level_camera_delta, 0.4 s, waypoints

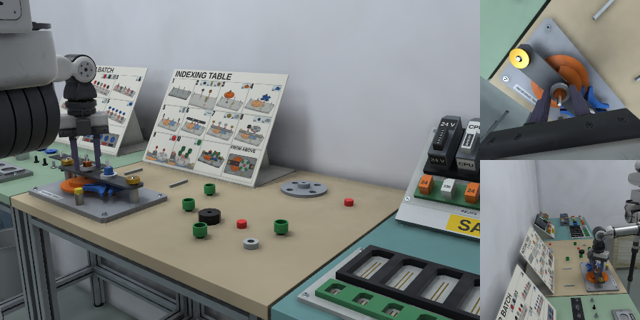R -370 296 1090, 0 100 0, 94 0 33, 37. Base. Camera 368, 0 26 97, 100 2 0

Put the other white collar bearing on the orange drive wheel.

R500503500500500500492 B500500500
